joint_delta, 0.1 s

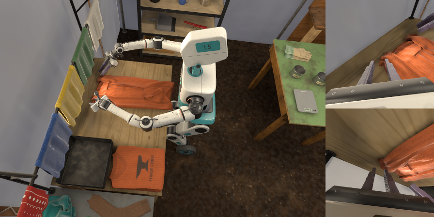R joints 75 23 -68 48 82 -49 -19, 767 -144 858, 57 41 -71, -59 81 0, 31. L joints 80 23 -83 49 -88 43 -15, 766 129 856, 57 -41 -71, -58 -81 -1, 41. Torso joints 282. Base. Camera 264 866 2304, -1 -46 -89, -99 -9 6

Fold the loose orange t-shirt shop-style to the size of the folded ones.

R514524500535498466521512 L519526491546490522535506
